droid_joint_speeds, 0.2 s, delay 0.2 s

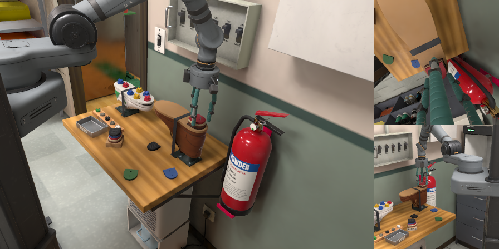R joints 38 11 52 96 -9 36 -135, 449 -397 217, 1 0 -100, 97 -23 0, 63. Torso joints 968. Base. Camera -400 -536 729, 82 17 -54, 26 -96 9

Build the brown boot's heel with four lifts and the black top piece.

[0.01, -0.01, -0.16, 0.06, -0.03, 0.12, -0.03, 0.48, 0.000, 0.000, 0.000, 0.00]
